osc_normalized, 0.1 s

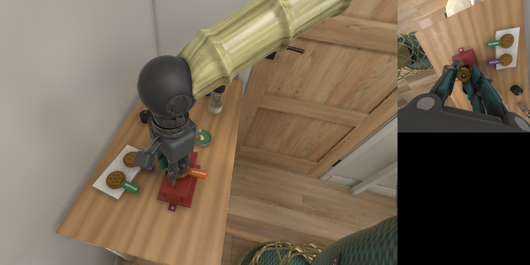R 634 50 214, 1 0 -100, 94 -33 1, 26. Camera 489 228 628, 28 -56 -78, -85 -52 7

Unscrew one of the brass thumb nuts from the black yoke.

[-0.001, 0.002, 0.001, 0.000, 0.001, 0.254, 1.00]
